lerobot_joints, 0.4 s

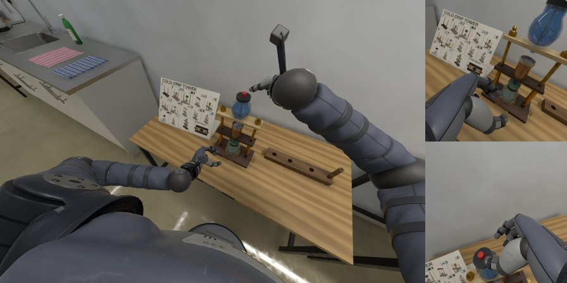R joints 73 18 -63 115 23 -97 128, 574 32 1186, 47 62 -63, 79 -61 -1, 25, tips 15 19 124, 15 75 126, 7 44 70, -10 41 61, -22 39 55. L joints 19 53 -70 134 -23 -69 143, 421 121 911, 47 -61 -64, -79 -62 0, 37, tips 15 -21 124, 24 -73 126, 6 -73 125, -10 -40 66, -22 -39 59. Torso joints 751. Base. Camera 119 26 1453, 56 21 -80, 35 -94 0
{"right_j1.pos": 72.5, "right_j2.pos": 18.2, "right_j3.pos": -62.7, "right_j4.pos": 114.5, "right_j5.pos": 23.4, "right_j6.pos": -97.0, "right_j7.pos": 128.1, "right_grip.pos": 26, "right_thumb_x.pos": 15.3, "right_thumb_y.pos": 19.2, "right_thumb_z.pos": 124.5, "right_index_x.pos": 15.5, "right_index_y.pos": 75.1, "right_index_z.pos": 125.8, "right_middle_x.pos": 6.7, "right_middle_y.pos": 43.9, "right_middle_z.pos": 70.0, "right_ring_x.pos": -9.9, "right_ring_y.pos": 41.0, "right_ring_z.pos": 61.2, "right_little_x.pos": -21.9, "right_little_y.pos": 39.3, "right_little_z.pos": 55.3, "left_j1.pos": 19.1, "left_j2.pos": 53.0, "left_j3.pos": -70.2, "left_j4.pos": 134.3, "left_j5.pos": -23.2, "left_j6.pos": -69.3, "left_j7.pos": 142.7, "left_grip.pos": 39, "left_thumb_x.pos": 15.5, "left_thumb_y.pos": -20.6, "left_thumb_z.pos": 124.2, "left_index_x.pos": 23.7, "left_index_y.pos": -73.1, "left_index_z.pos": 125.7, "left_middle_x.pos": 6.4, "left_middle_y.pos": -72.9, "left_middle_z.pos": 125.2, "left_ring_x.pos": -9.6, "left_ring_y.pos": -40.4, "left_ring_z.pos": 65.6, "left_little_x.pos": -21.6, "left_little_y.pos": -39.4, "left_little_z.pos": 59.1, "t1.pos": 750.6, "forward.pos": 0.0, "left.pos": 0.0, "turn_left.pos": 0.0}

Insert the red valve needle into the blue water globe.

{"right_j1.pos": 76.9, "right_j2.pos": 19.8, "right_j3.pos": -57.6, "right_j4.pos": 117.7, "right_j5.pos": 30.2, "right_j6.pos": -102.7, "right_j7.pos": 125.6, "right_grip.pos": 53, "right_thumb_x.pos": 15.3, "right_thumb_y.pos": 1.5, "right_thumb_z.pos": 124.3, "right_index_x.pos": 15.5, "right_index_y.pos": 91.4, "right_index_z.pos": 125.7, "right_middle_x.pos": 5.7, "right_middle_y.pos": 44.1, "right_middle_z.pos": 73.8, "right_ring_x.pos": -10.0, "right_ring_y.pos": 41.5, "right_ring_z.pos": 64.3, "right_little_x.pos": -20.7, "right_little_y.pos": 39.2, "right_little_z.pos": 58.7, "left_j1.pos": 19.2, "left_j2.pos": 53.0, "left_j3.pos": -70.1, "left_j4.pos": 134.4, "left_j5.pos": -23.1, "left_j6.pos": -69.4, "left_j7.pos": 142.7, "left_grip.pos": 39, "left_thumb_x.pos": 15.6, "left_thumb_y.pos": -20.4, "left_thumb_z.pos": 124.2, "left_index_x.pos": 24.5, "left_index_y.pos": -73.3, "left_index_z.pos": 124.8, "left_middle_x.pos": 6.6, "left_middle_y.pos": -73.2, "left_middle_z.pos": 125.3, "left_ring_x.pos": -9.6, "left_ring_y.pos": -40.0, "left_ring_z.pos": 65.1, "left_little_x.pos": -21.4, "left_little_y.pos": -39.4, "left_little_z.pos": 59.1, "t1.pos": 749.8, "forward.pos": -0.2, "left.pos": 0.0, "turn_left.pos": 0.0}
